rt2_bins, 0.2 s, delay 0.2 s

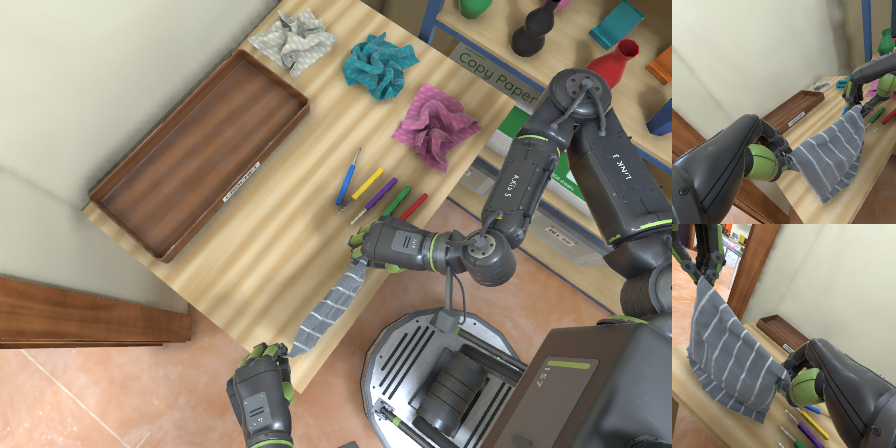R 411 -47 156, 26 21 -94, 93 22 31, 0, tips 15 44 122, 21 57 125, 4 54 124, -13 52 122, -27 53 109. L 423 160 209, 14 -37 -92, -86 41 -30, 0, tips 15 -43 123, 20 -55 125, 5 -49 124, -13 -47 122, -28 -50 109. Base. Camera 375 97 933, 14 -21 -97, -81 -59 1

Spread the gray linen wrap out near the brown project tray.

0 137 128 121 128 132 126 255 128 128 128 128 128 128 128 128 128 128 128 128 128 128 128 140 128 118 131 131 128 255 128 128 128 128 128 128 128 128 128 128 128 128 128 128 128 128 128 128
